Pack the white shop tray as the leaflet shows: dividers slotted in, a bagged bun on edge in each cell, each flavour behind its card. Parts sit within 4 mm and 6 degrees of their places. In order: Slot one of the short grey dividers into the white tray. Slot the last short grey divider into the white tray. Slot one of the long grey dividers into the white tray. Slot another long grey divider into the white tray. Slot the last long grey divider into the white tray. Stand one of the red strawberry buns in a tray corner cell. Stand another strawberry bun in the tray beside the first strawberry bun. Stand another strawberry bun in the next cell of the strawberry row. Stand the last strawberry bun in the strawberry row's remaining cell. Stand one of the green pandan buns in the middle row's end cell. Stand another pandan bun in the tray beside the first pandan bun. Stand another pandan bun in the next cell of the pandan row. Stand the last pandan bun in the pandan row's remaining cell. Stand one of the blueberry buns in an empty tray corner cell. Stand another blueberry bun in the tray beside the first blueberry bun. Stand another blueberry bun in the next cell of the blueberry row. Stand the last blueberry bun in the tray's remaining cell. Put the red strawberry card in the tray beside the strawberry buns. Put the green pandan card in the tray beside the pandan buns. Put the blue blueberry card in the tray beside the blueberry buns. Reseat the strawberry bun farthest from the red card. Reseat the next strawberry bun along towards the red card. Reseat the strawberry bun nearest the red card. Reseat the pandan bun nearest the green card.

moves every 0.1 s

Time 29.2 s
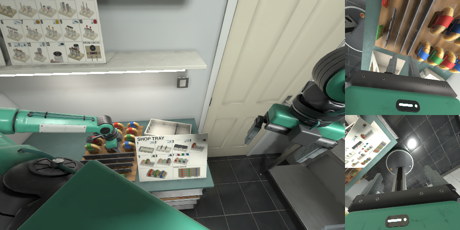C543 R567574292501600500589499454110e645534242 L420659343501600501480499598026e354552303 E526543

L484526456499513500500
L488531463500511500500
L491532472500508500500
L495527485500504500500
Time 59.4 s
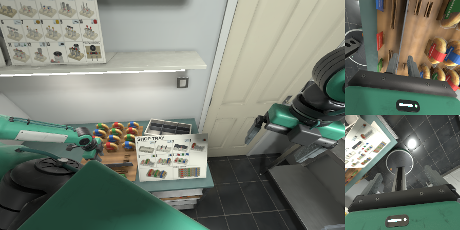C543 R567573292501600500589499454110e645534242 L392672338501600501496499600026e352542297 E526543

L496515494
L499507497
hold
hold
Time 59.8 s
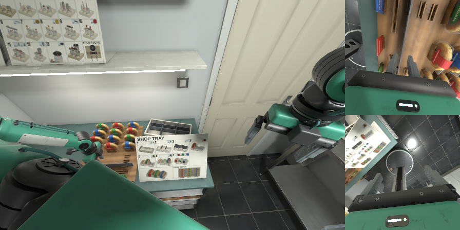C543 R567574292501600500589499454110e645534242 L391676337501600501496499600026e352544298 E526543

hold
hold
L501510500500499500496
L501522500500499501491
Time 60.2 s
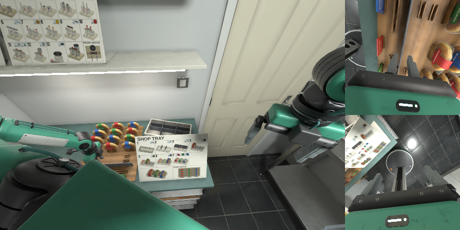C543 R567573292501600500589499454110e645534242 L391676337501600501496499600024e353546299 E526543

L501528500
L500528500500500500496
L500524499
L501519498
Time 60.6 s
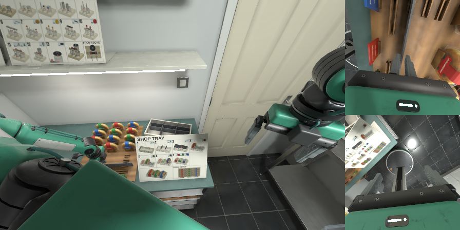C543 R567573292501600500589499454110e645534242 L391690337500600500495500600013e354555305 E526543

L501510498
hold
hold
L500499499500500500487
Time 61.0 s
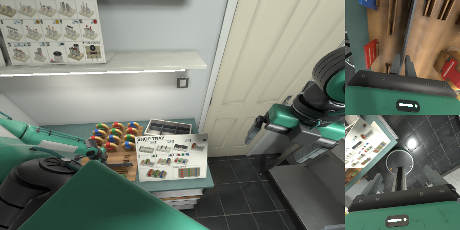C543 R567573292501600500589499454110e645534242 L391693337500600501495499600013e355557306 E526543

L500499499
hold
hold
L501497499
L501488499
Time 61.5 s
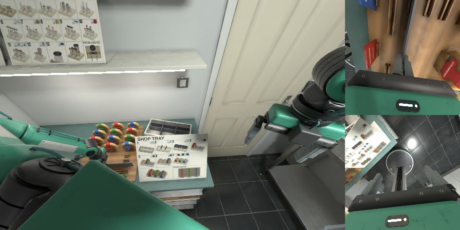C543 R567573292501600500589499454110e645534242 L391693337500600500495500600003e355557306 E526543

L501476500
L501464505
L503457511501501500500
L505459523e496487486
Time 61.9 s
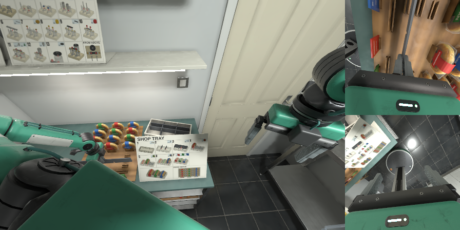C543 R567573292501600500589499454110e645534242 L391679340500600501496499600003e353548301 E526543

L507464535500502500500
L508471543500503500500
L510480545500503500500
L519485546500503500500
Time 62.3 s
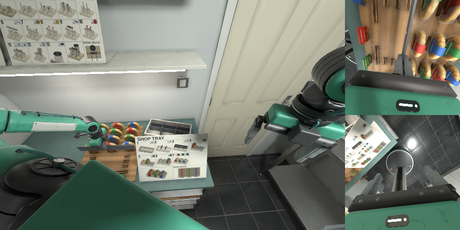C543 R567574292501600500589499454110e645534242 L395666358500600501499499600003e353550301 E526543

L528489541500503500500
L537491535500503500500
L544493530501503500500
L548494526501503500500
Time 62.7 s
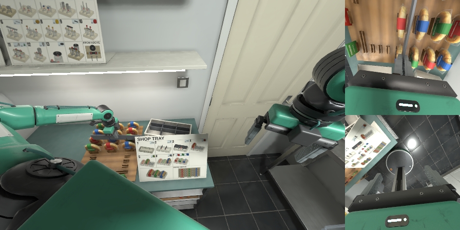C543 R567574292501600500589499454110e645534242 L411663374500600500504500600003e358562311 E526543

L550496522500503501500
L552497520501503500500
L553498517501504500500
L553498516500504500500e529524531
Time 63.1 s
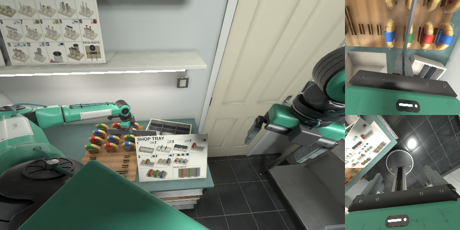C543 R567574292501600500589499454110e645534242 L433662383500600501509499600003e367575323 E526543

L553499515500503500500
L553500514501503500500
L554501513501503500500
L553502514500503500500
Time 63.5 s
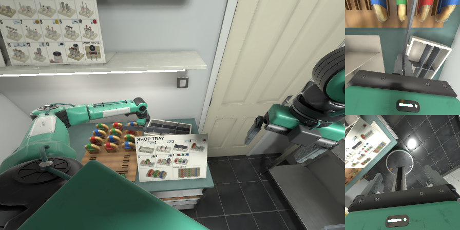C543 R567574291501600500589499454110e644534242 L456662389500600501514499599003e382585336 E526543

L553504514500503500500
L553507514501504500500
L552509514501504500500
L547514512500503500500
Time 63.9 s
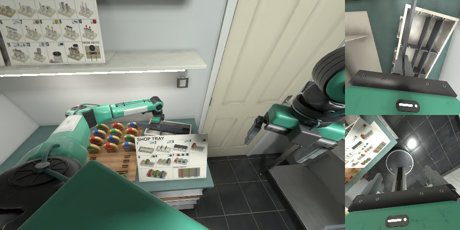C543 R566574291501600500589499454110e644534242 L477665394500600500519500598003e402593345 E526543

L540518510500502499500
L527520507
L513518503501501500500e520508504
L504510500e510503502
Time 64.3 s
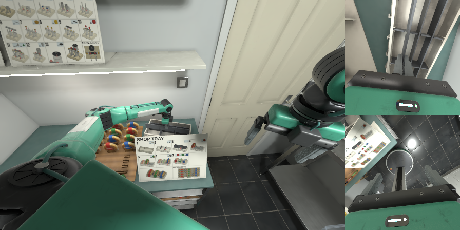C543 R566574291501600500589499454110e644534241 L492674398500600500522500598003e415599348 E526543

L500502499e504501501
hold
hold
L500503499
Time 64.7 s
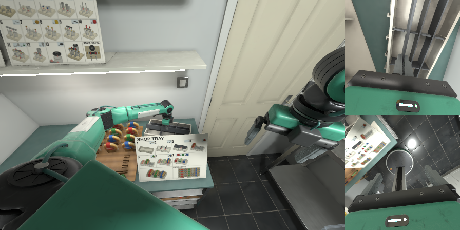C543 R566573291501600500589499454110e644534242 L492675398500600500522500598003e415599349 E526543

L500508499500500499500
L500510499
L500510499
L500512498
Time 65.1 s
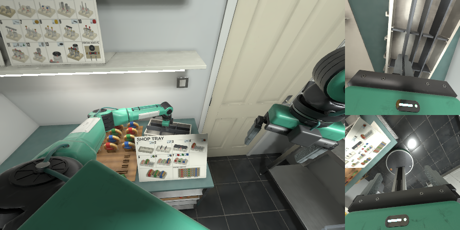C543 R566574291501600500589499454110e644534242 L492680399501600500522500598003e416601348 E526543

L500514498
L499518498500500502500
L499520499
L499521498
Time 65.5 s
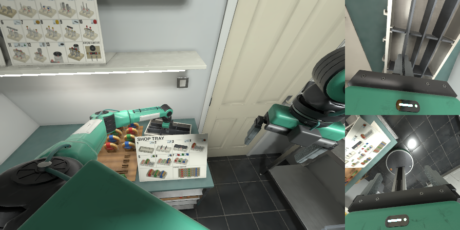C543 R567574292501600500589499454110e644534243 L493684399502600500522500598003e418603348 E526543

L499528498
L499529498
hold
hold
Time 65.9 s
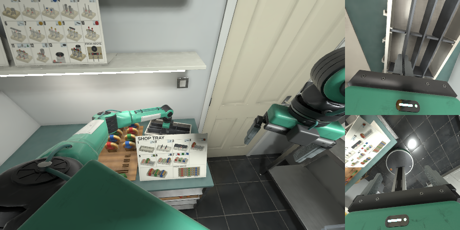C543 R567574293501600500589500454110e645535245 L493685401501600500522499598003e420604350 E526543

hold
L500515498
L500506499
L500498499500500502500
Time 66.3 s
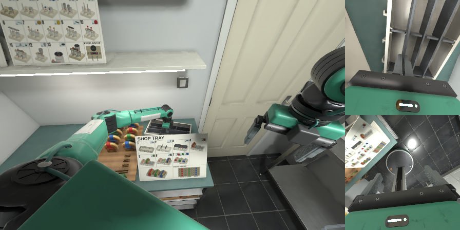C543 R567574292500600500589500454110e644534243 L493685400501600500522500598003e419604349 E526543

L500491499501500503500
L499486499502500505500
L498484499502501506500e505490506
L499484498502501505500
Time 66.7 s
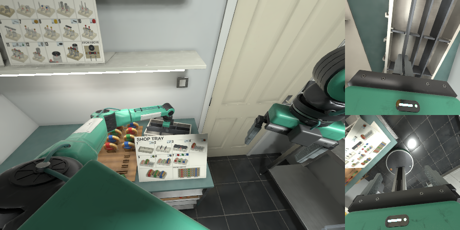C543 R566573291501600500589499454110e644534242 L492681399495600501522500598003e418601349 E526543

L499487499501500504500
L499493499501500503500
hold
L500499499
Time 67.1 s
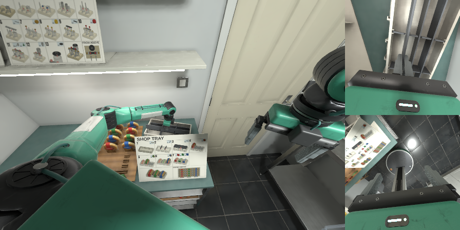C543 R566573291501600500589499454110e644534242 L492678399490599503522500598003e419599350 E526543

L500498499
hold
hold
L500500499499500500500
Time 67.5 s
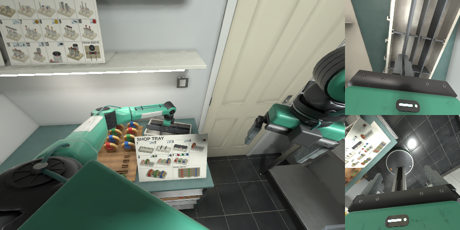C543 R566573291501600500589499454110e644534242 L492677399490599503522500598003e419599350 E526543

L500503498
L500505498
L500505498
L500504498
